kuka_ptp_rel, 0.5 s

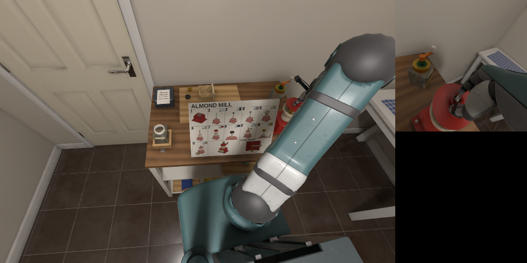R joints 50 34 105 5 28, 462 -441 1059, 23 16 -96, 30 -95 -8, 13, tips 15 28 125, 15 67 125, 7 44 65. Torso joints 766. Base. Head -12 58. Camera 7 159 1702, 51 -10 -85, -20 -98 0

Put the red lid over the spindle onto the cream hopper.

PTP_REL {A1 -0.01, A2 3.22, A3 0.08, A4 -3.31, A5 0.01}
GRIP(0.0)
